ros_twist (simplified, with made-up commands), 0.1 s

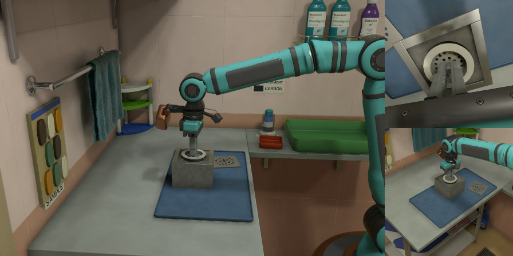R 736 -21 108, 0 0 -100, 13 99 0, 9. Camera 642 1144 607, 8 -94 -33, -100 -8 0

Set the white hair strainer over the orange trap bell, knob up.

twist: {linear: {x: 0.001, y: -0.002, z: -0.039}, angular: {x: 0.00, y: 0.00, z: 0.00}}
gripper: {position: 0.000}
